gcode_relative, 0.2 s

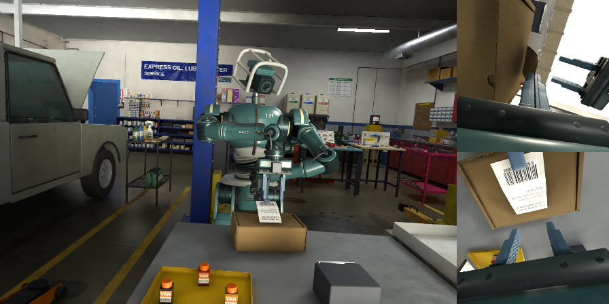R 569 25 985, 12 1 -99, -7 100 0, 46. L 470 19 935, 97 7 -21, 21 1 98, 0. Base. Camera 1568 -148 1243, -99 2 -12, 1 100 5

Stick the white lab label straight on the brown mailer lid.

T1 G91 G1 X2.7 Y-1.1 Z-31.0
T2 G91 G1 X4.0 Y0.6 Z-14.6 A0.0 B0.0 C0.0 S0.4
